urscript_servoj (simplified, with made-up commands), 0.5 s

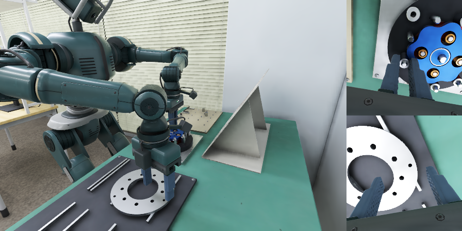R joints 87 38 -99 66 -87 79 -47, 576 -284 54, 0 0 -100, 97 -26 0, 65. L joints 86 22 -97 95 -95 83 74, 443 49 57, -1 2 -100, 0 -100 -2, 15. Torso joints 365. Base. Camera 780 -574 363, -44 82 -35, 89 46 -3
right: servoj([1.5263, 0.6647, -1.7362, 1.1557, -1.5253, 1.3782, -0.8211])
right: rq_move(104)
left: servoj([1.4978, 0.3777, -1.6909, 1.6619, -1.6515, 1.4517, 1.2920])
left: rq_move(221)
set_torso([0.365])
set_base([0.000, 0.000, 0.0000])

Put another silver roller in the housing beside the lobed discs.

left: servoj([1.5022, 0.3754, -1.6882, 1.6599, -1.6453, 1.4594, 1.2915])
left: rq_move(186)
